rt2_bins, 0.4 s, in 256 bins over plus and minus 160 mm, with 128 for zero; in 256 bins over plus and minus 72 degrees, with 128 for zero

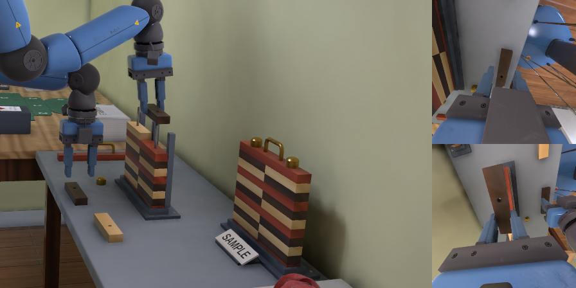R 527 -39 244, 13 4 -99, -99 0 -13, 30. L 372 9 75, 0 1 -100, -100 -3 0, 44. Base. Camera 85 -1489 520, 38 90 -23, 93 -37 9

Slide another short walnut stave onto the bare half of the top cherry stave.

0 128 128 123 128 128 128 254 128 128 128 128 128 128 136 128 128 128
